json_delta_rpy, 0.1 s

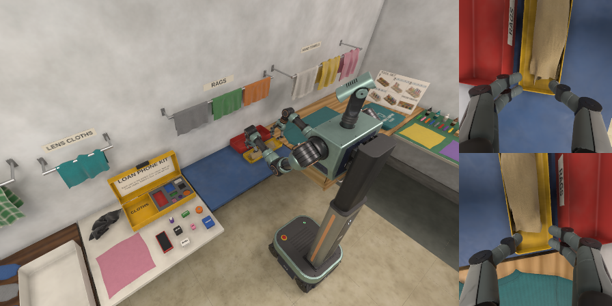R 619 -123 890, 20 23 -95, 98 -1 20, 42, tips 0 -30 145, 12 28 146, -12 29 146. L 611 118 889, 22 -24 -95, -98 -9 -20, 42, tips 0 30 145, 12 -29 146, -12 -29 147. Base. Camera -389 951 2072, 61 -39 -69, -56 -83 -3

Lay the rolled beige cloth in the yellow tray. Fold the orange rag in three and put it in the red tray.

{"right": {"position": {"x": -0.7, "y": -0.1, "z": 3.7}, "rotation": {"roll": 0.3, "pitch": -1.0, "yaw": -0.4}}, "left": {"position": {"x": -0.2, "y": 0.1, "z": 3.6}, "rotation": {"roll": 0.4, "pitch": -0.9, "yaw": -0.1}, "grip": 0.34}}
